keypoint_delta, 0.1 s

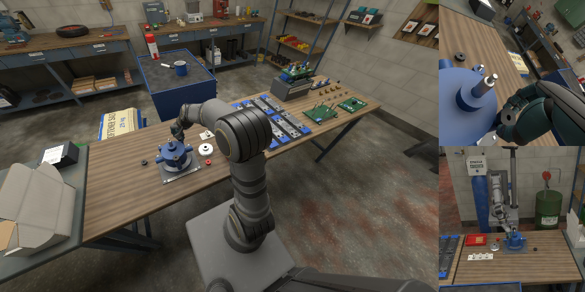R -194 530 482, 1 100 -1, -79 1 61, 22, tips 12 21 104, 21 55 106, 5 56 105. Base. Camera 660, 0 78 63, 100 0 0

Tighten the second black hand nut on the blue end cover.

R502500500477500502517499499t502514496i498489497m500493498 B500500500
